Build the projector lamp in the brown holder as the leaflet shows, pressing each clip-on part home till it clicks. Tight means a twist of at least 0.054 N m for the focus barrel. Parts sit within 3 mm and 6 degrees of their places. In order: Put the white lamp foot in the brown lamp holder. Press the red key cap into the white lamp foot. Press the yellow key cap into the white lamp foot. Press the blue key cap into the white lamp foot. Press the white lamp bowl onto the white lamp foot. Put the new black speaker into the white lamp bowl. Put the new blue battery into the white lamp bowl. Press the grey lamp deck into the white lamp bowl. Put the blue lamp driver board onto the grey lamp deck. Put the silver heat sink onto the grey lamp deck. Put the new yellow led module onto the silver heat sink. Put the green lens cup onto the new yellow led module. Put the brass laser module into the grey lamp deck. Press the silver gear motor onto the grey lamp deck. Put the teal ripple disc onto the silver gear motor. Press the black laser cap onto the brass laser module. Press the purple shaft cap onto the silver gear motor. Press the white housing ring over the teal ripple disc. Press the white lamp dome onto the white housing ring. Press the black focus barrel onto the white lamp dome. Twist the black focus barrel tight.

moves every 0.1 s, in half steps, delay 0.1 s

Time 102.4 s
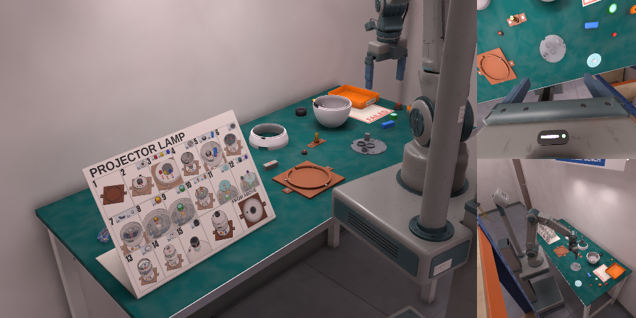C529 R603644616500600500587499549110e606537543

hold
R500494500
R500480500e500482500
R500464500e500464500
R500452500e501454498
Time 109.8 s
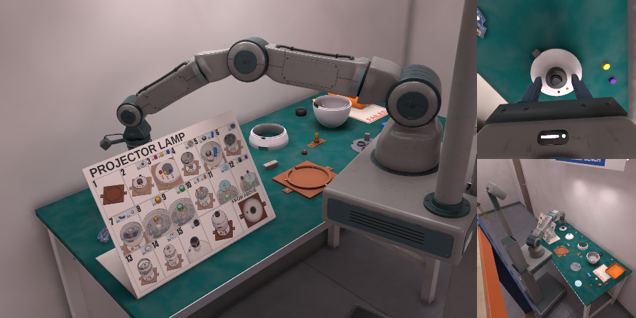C529 R425694567500600501463499593060e503599549

hold
R500500500500500500460
R500500500500500500460
R501500502500500500460
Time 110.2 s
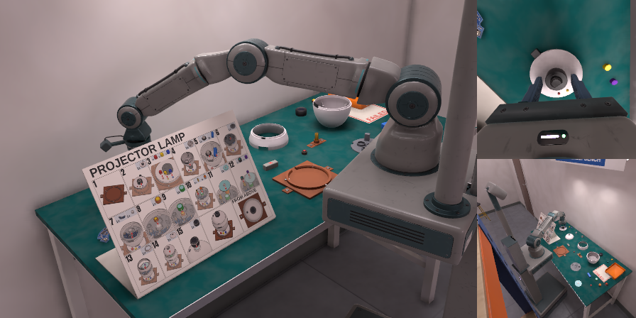C529 R425694567500600501463499593043e503599549

R501500502500500500490
R501500502500500500490
R500500500500500500490
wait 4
R501484502500502500500
R507466505500504500500
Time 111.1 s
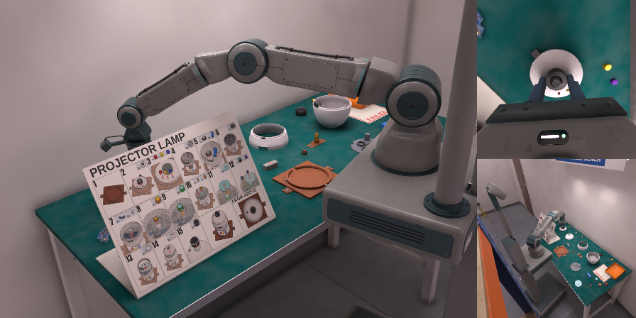C529 R425694567500600501463499593043e503598549

R525448515500512500500
R547440526500520500500
R571436540500532500500
R591438549500542500500
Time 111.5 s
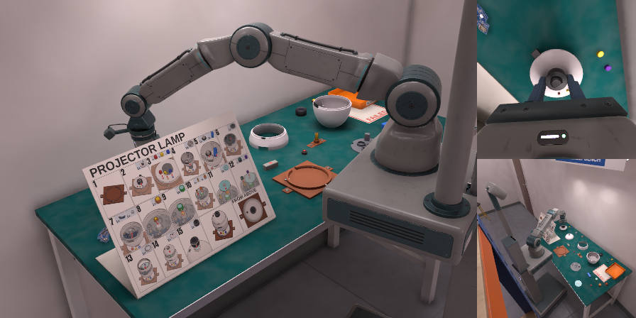C529 R431684571500600501473499596043e509581552

R608454551500550500500
R619470548500552500500
R625484543499556498500
R628488538499558498500
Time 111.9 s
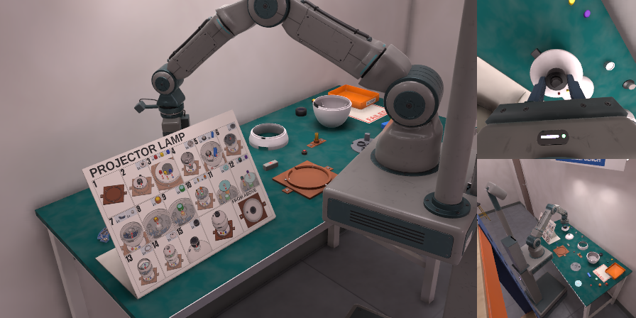C529 R454675581499600501509499600043e521561556

R628492528499558498500
R629494519500556500500
R631498512500558500500
R633500505500558500500
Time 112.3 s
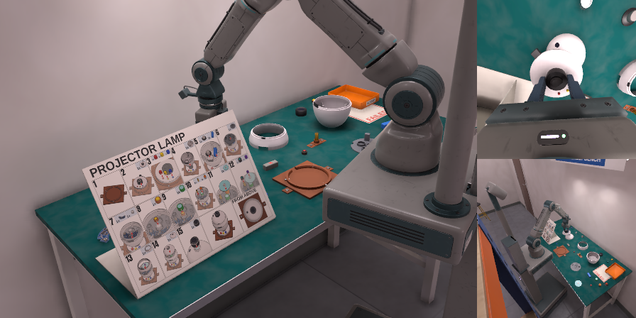C529 R485674586499600501554500584043e533548555

R633504496499558498500
R631510487499558498500
R627520479499556498500
R625526473500554500500
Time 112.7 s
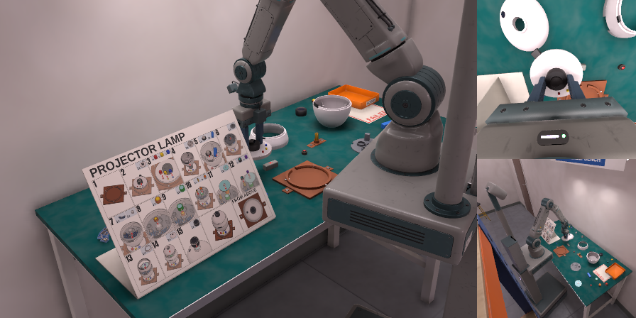C529 R509676585499600501581500558043e542540554

R616530468500550500500
R606530466500546500500
R587526468499538498500
R570522472499530498500
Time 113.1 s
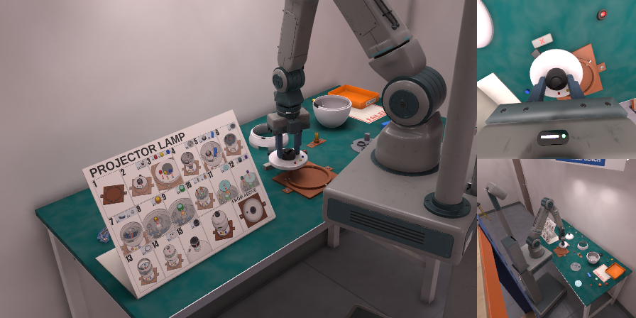C529 R533682578499600501596501526043e548539559

R549518478500520500500
R534512485500514500500
R518506493
hold
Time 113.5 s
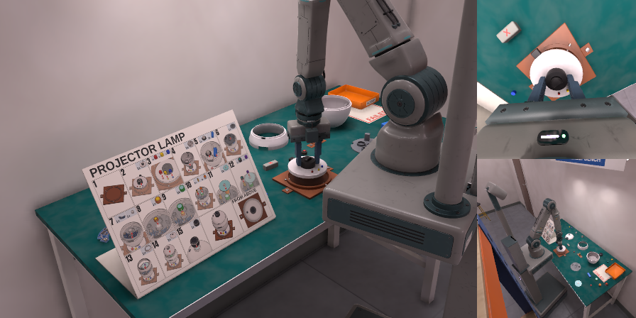C529 R543685574499600501599500513043e550540563

hold
hold
R497504500499500498500
R494510499
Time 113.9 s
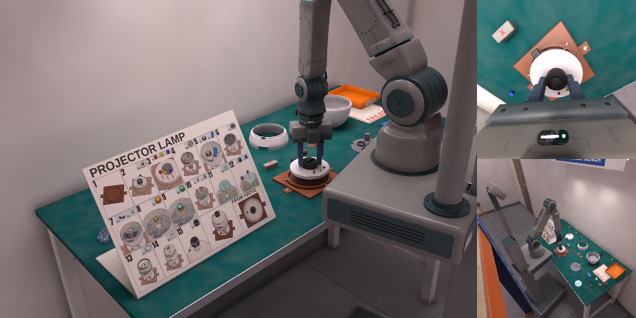C529 R543686574500600500599500513043e550540563

R494518499
R497520500
R500518500
R500512500
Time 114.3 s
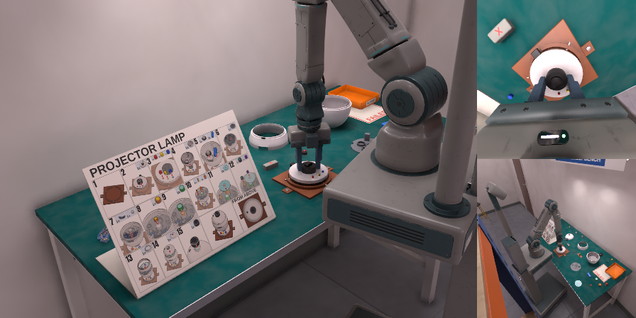C529 R542690573500600500599500513043e547544566

R501510502
R501510502
R500510500
R500508500
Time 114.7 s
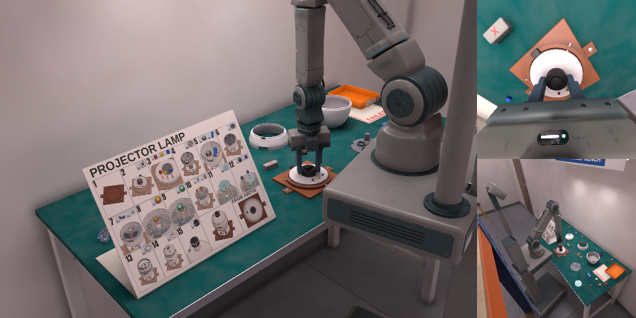C529 R542692574500600500599500513043e547546568

R500510500
R500514500
R500518500
R500520500
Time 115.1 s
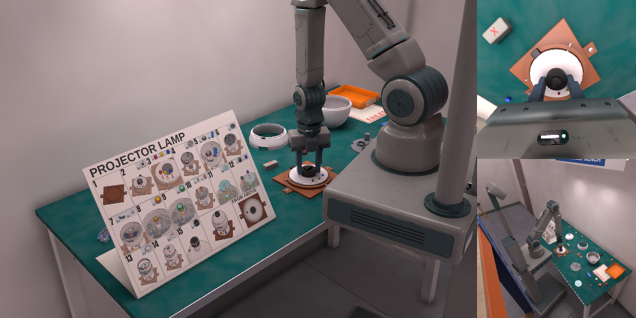C529 R542692574500600500599500513043e546546569

R500522500
R500524500
hold
hold
hold
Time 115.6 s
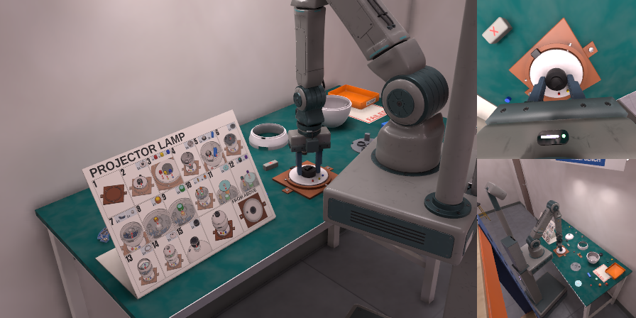C529 R542692574500600501599500513043e546546569

R500516500
R500508500
R500504500
R500500500
R500498500
R500496500
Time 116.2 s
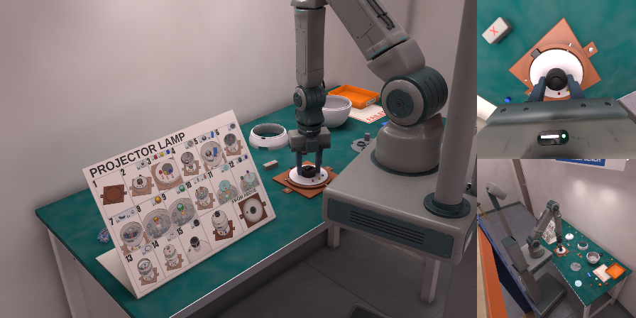C529 R542692574500600501599500513043e547546569

hold
hold
R500496500499500498511
hold
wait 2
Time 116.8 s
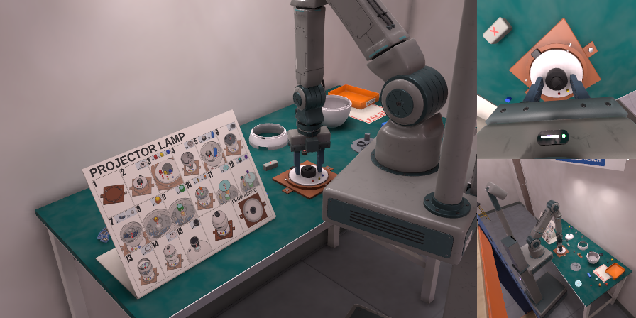C529 R542692574500600500599500513054e546546568

R500492500
R500474500
R504456505
R511444514
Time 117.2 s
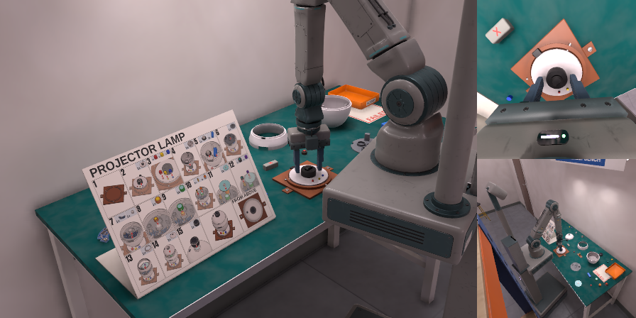C529 R542688574501600500599499513054e549541563

R532452533
R561470556
R588486573498500501475
R603492579
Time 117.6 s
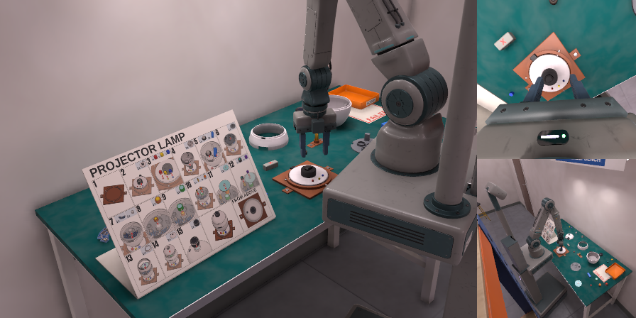C529 R553680584500600500599500513033e561536565

R607494578
R604496581
R602498585
R602502585
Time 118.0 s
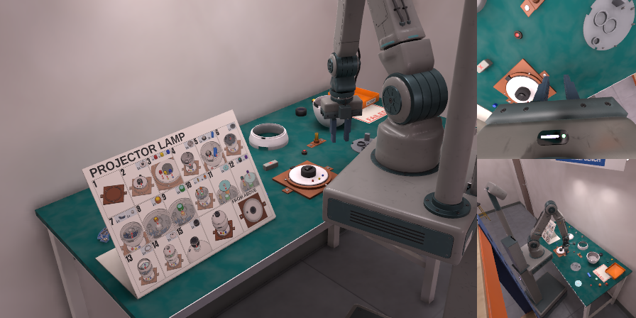C529 R573679599500600499599500513029e579537574

R601504583
R601506583
R601508583
R601510583
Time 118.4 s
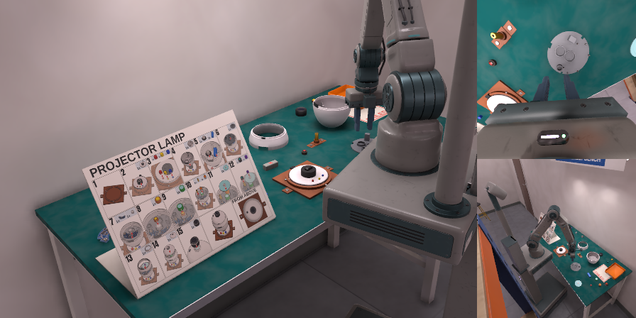C529 R594680617500600499599500513029e593542582

R601512583
R601514583
R601516583
R601518583
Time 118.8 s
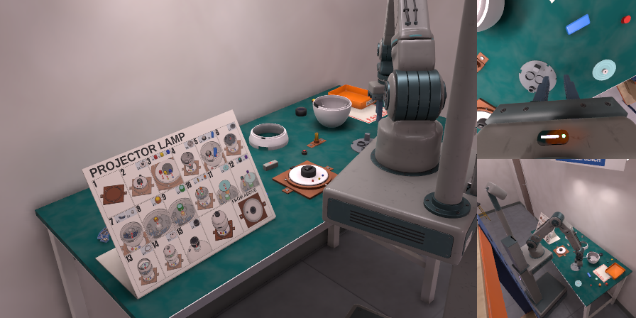C529 R615682634500600499599500513029e605551590

R595520580
R589522575
R578520565
R567516554
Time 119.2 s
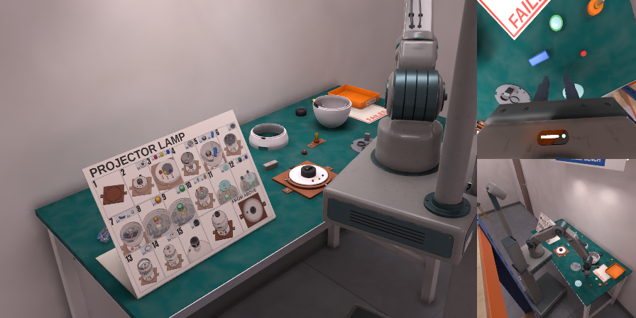C529 R635687651500600499599500513029e616564597

R550512542
R534510529
R519506518
R509502508
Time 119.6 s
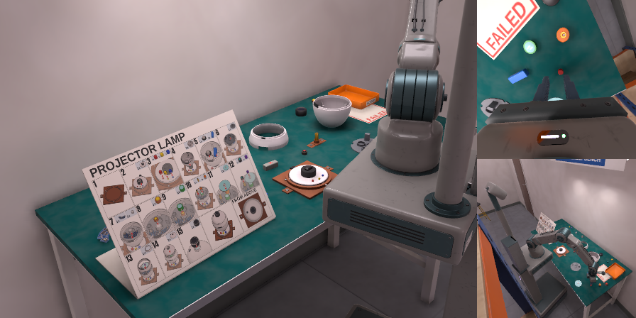C529 R645689659500600499599500512029e620571600

hold
hold
hold
R502514496
R504528492
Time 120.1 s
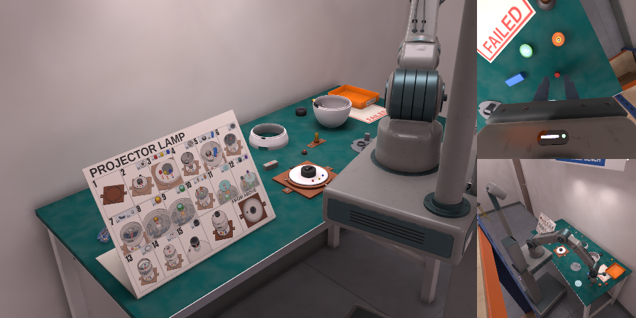C529 R646690659500600500599500512029e620571600

R505536493
R502530499
R500522500
R499514498
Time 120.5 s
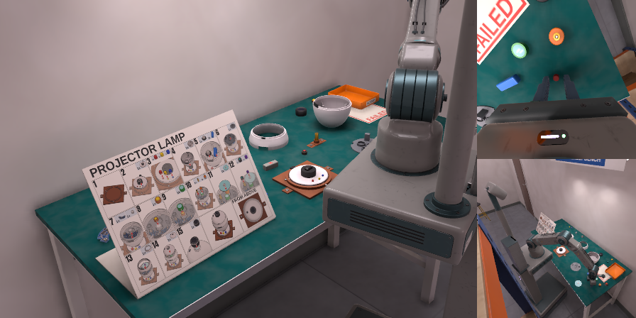C529 R646696658500600499599500512029e622575602

hold
R500502500
hold
R500500500500500500471
hold
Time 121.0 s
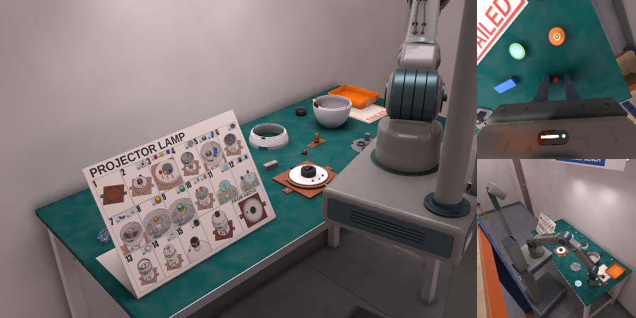C529 R646697658500600499599500512024e622576602

hold
hold
hold
hold
R500486500
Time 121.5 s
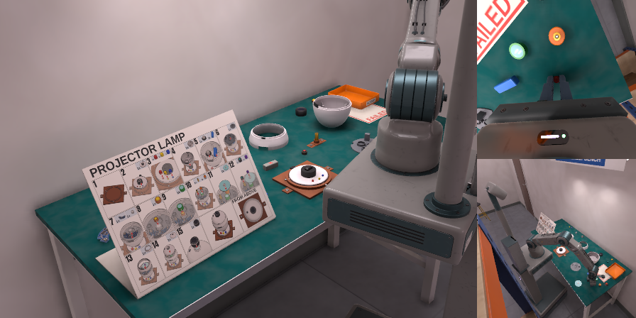C529 R646697658500600499599500512012e622576602

R500470500
R500448500
R499434498
R500422500
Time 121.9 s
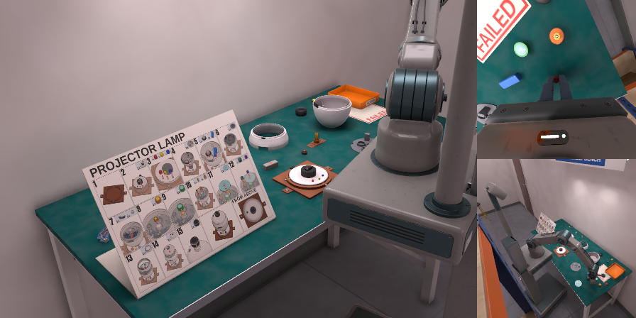C529 R646690658500600500599500512012e621569599

R500418500
R500426500
R500440500
R500456500
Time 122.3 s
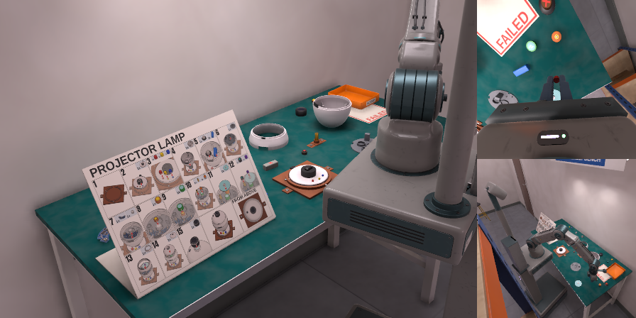C529 R646674658500600500599500512012e619561594

R500470500
R500484500
hold
hold
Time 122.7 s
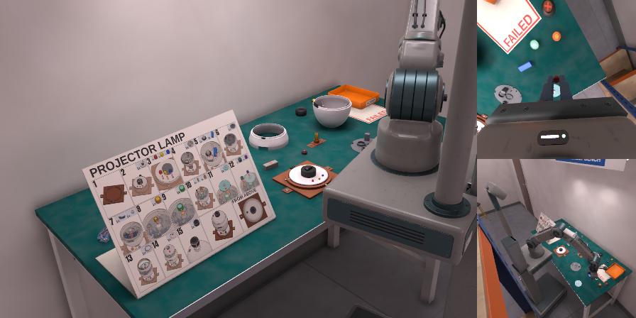C529 R646668658500600499599500512012e618558593

hold
B500500502
B499500508
B497500517
B495500527
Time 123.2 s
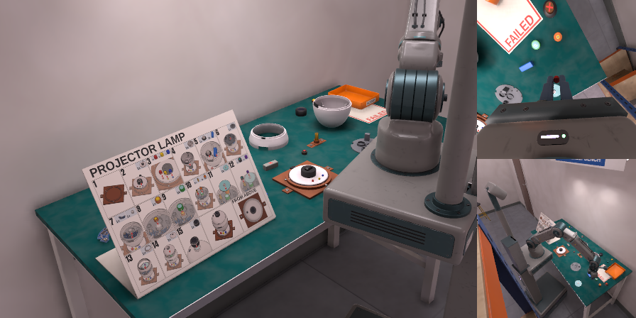C529 R642668659500600499599500515012e617559593

R497500500 B494500536
B493500544
B492500551
B491499558
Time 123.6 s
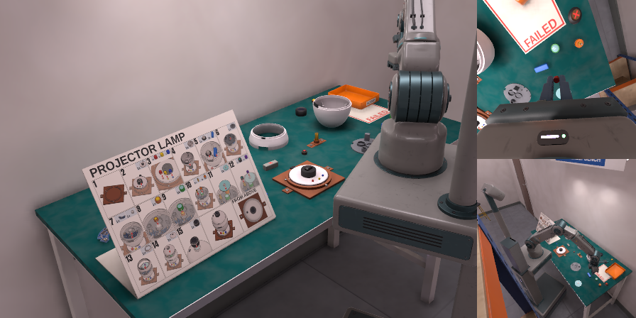C529 R627668661500600499596500526012e609559592

B490499564
R497500499 B489499569
B488499573
B487499578
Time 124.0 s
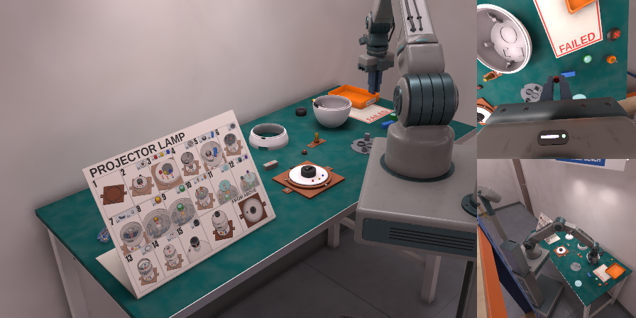C529 R601669660501600500589500545012e597558589

B486499582
B486499583
B487499584
B487499584
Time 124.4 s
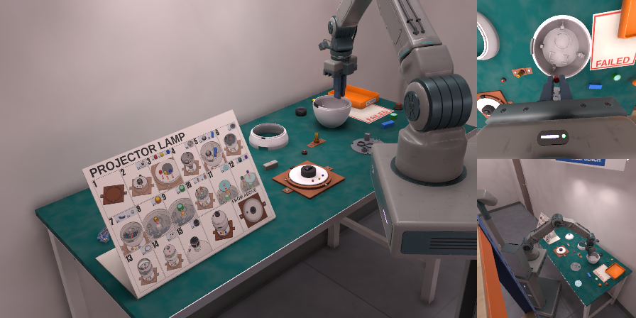C529 R566668650501600500574500568012e583558582

R498500500 B487499584
B486499582
B487499579
B488499576
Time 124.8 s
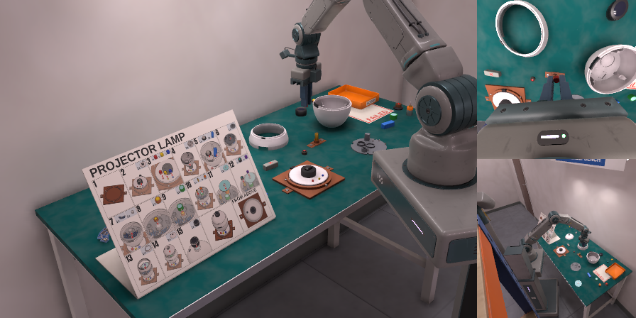C529 R542668637501600500558500582012e572559572

B489499571
B490499565
R502498501 B491499558
B492499552
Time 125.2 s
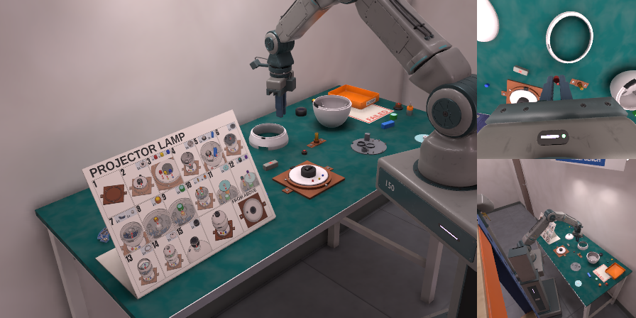C529 R523668620501600500541500591012e564558562

R502500501 B493499545
B494499536
B495499527
B497499518
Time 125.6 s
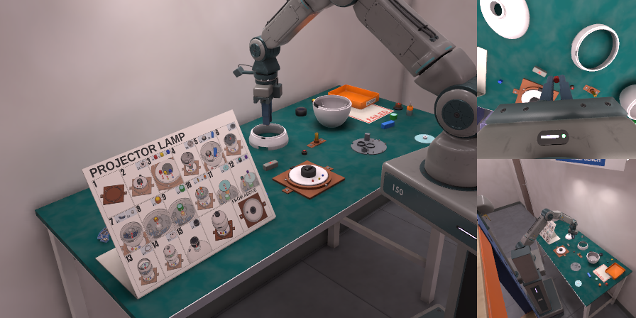C529 R514668609501600500530500595012e561558556

R501500503 B499499510
B503499501
B513499492
B525499482
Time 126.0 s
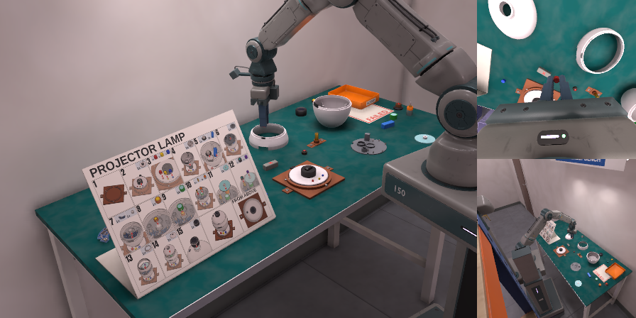C529 R513668609500600500530500595012e560559556

B538499476
R498500499 B548499471
R500500500500500500500 B557498464
B563498457
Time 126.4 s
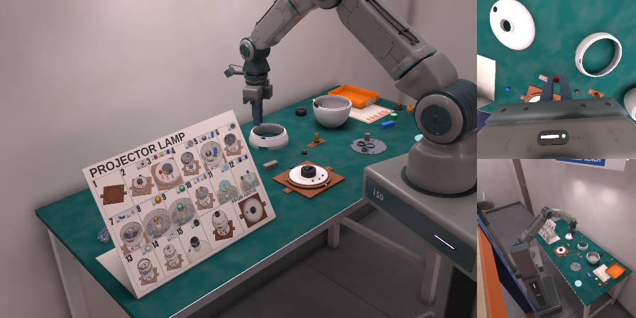C529 R506668611501600500539500592012e548559553

B566497454
R500500500 B566497454
B564497454
B560498459
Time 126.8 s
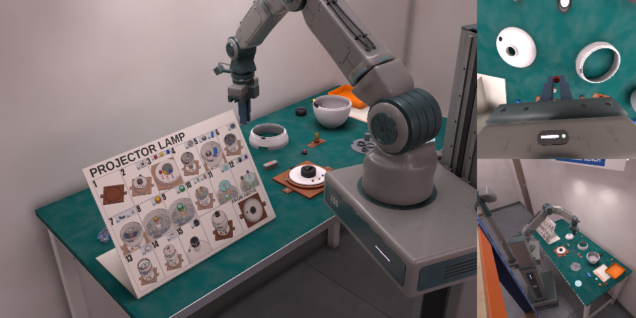C529 R496668615500600500552500586012e530559552

B553498463
B544499470
R502500500 B532499477
B520500487
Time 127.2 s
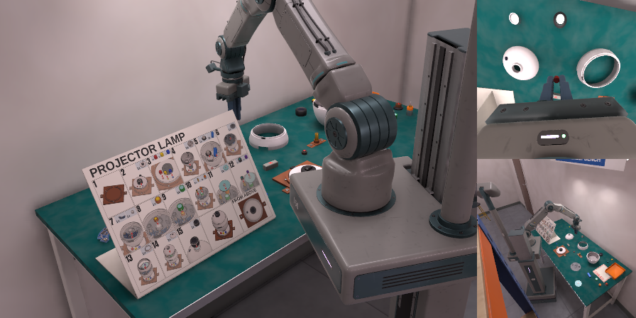C529 R490669618501600500560500580012e518559553

R500498498 B508500494
B500500490
B496500474
R504500502 B495500454
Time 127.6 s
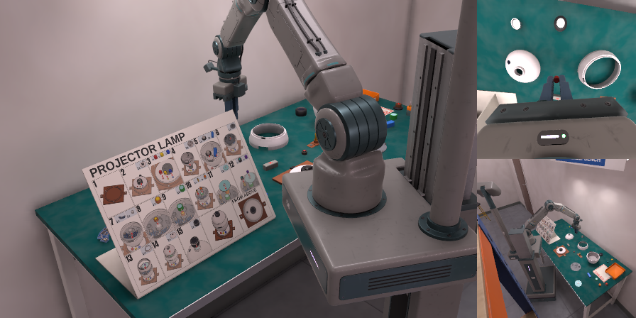C529 R492668620501600500562500578012e518558554

B495500438
R504500502 B495500430
B494501427
B494501428
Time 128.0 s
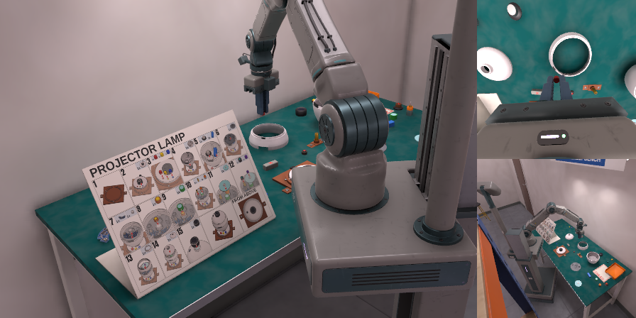C529 R521668632500600500576500565012e534559562

B494500433
B495500442
R498500498 B496500455
R498500499 B497500471
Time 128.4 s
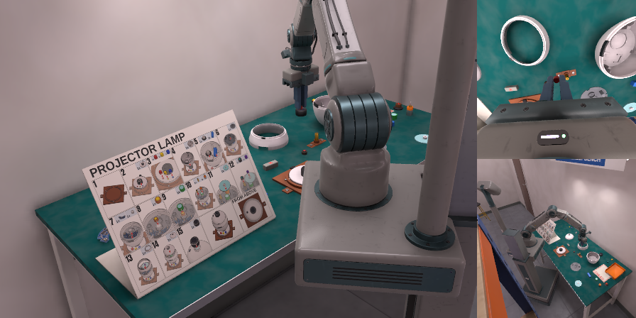C529 R551668637500600500586500551012e549559566

hold
R496500499
hold
hold
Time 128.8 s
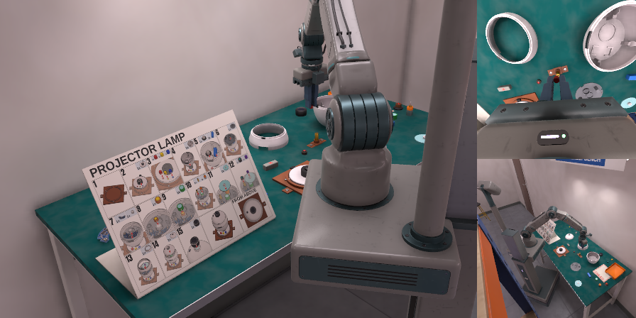C529 R552669637500600500587500550012e551558566

hold
hold
R500498500
R499486496500498500500
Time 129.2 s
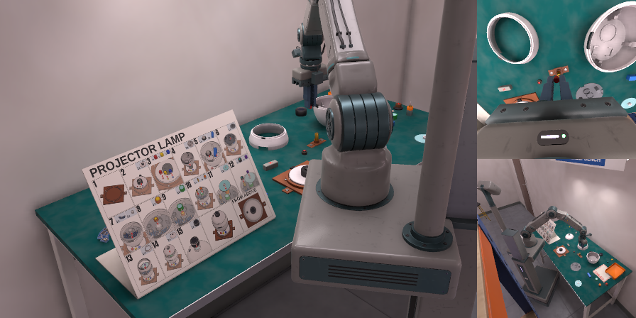C529 R551668637500600500587500550012e551558566

R499474490500496500500
R497472468500486500500
R494482443500474500500
R491496411500460500500
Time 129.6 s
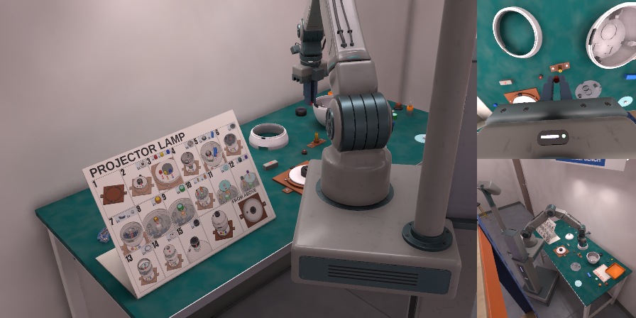C529 R550664629500600500579500561012e551552561

R488508387500450500500
R489514374498444501500
R489518374498442501500
R489522374498444501500
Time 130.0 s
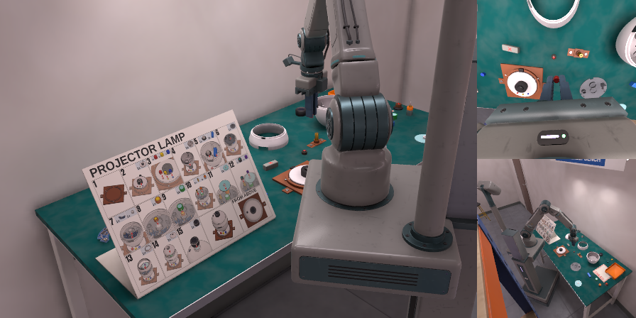C529 R548666606500600500552500585012e554541550

R487526375498444501500
R487530375500444500500
R488536379500444500500
R488540387498450501500
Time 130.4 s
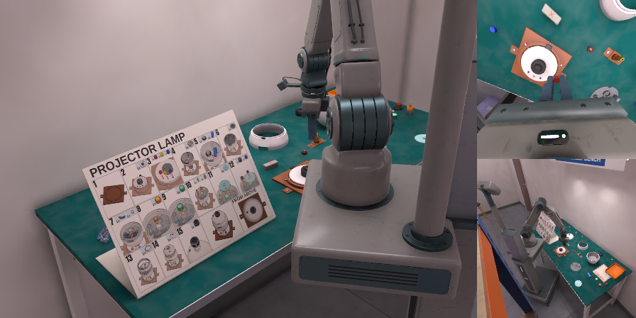C529 R545673580500600500514500599012e554535543

R491542403498456501500
R495546431499470498500
R497548459499482498500
R497542484
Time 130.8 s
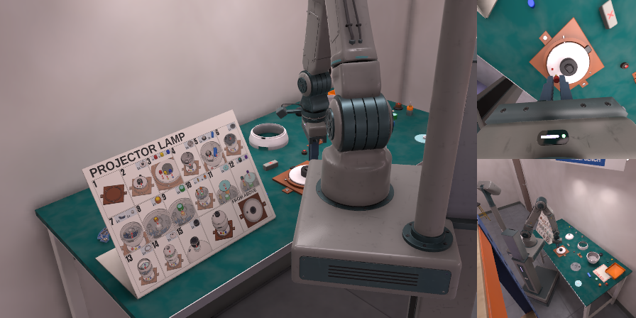C529 R544682564501600500490500599012e549538546

R499532496500498500500
R502518499
hold
hold
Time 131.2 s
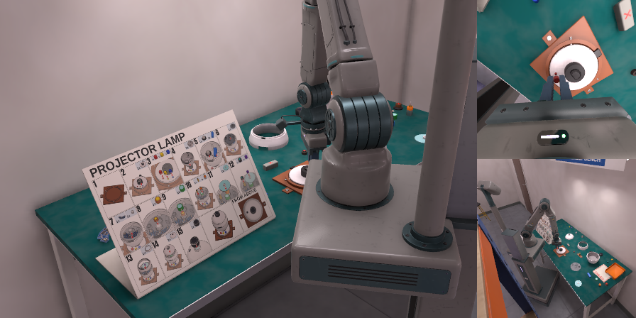C529 R544687564501600500489500599012e547541550

hold
R499506498
R499512496
R499518496501500502500
R499520498
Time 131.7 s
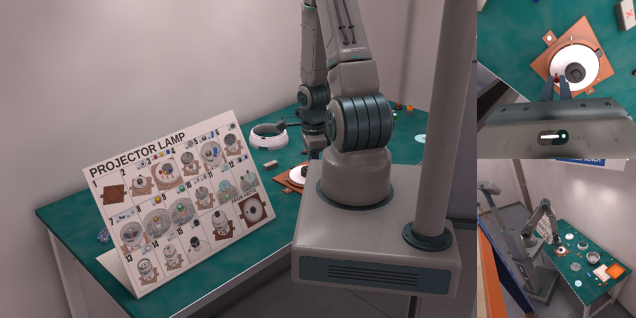C529 R544688563500600500489500599012e546543552

R500518500
R498516501
R498512501
R500510500
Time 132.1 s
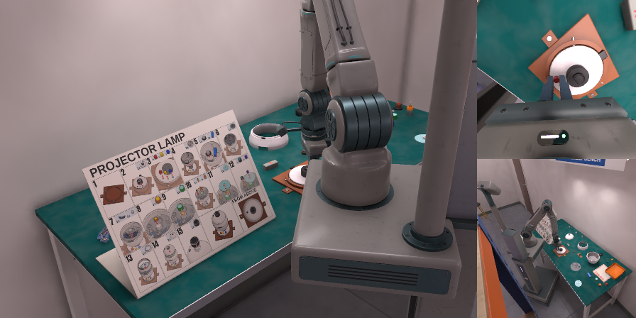C529 R543692563500600500489500599012e544546555

R502510499
R500512500
R500512500
hold
